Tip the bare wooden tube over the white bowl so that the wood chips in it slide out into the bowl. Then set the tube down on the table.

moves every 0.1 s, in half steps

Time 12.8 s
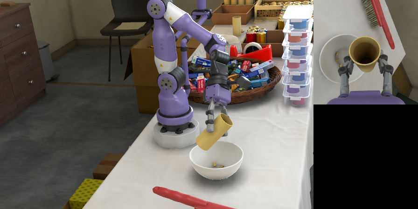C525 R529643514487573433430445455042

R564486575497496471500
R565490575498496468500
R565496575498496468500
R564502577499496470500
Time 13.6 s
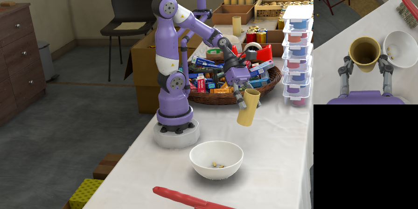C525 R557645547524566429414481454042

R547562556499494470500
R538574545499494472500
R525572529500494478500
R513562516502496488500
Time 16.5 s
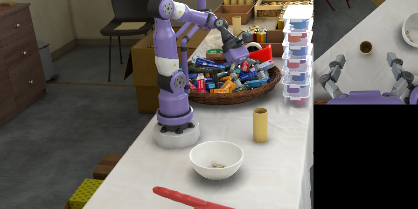C525 R562635566533575443413500451082

hold
hold
hold
hold
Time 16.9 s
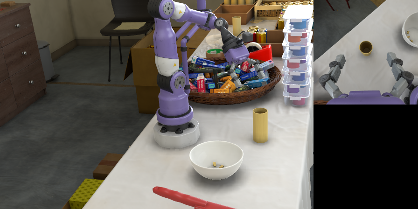C525 R562635566533575443413500451082

done
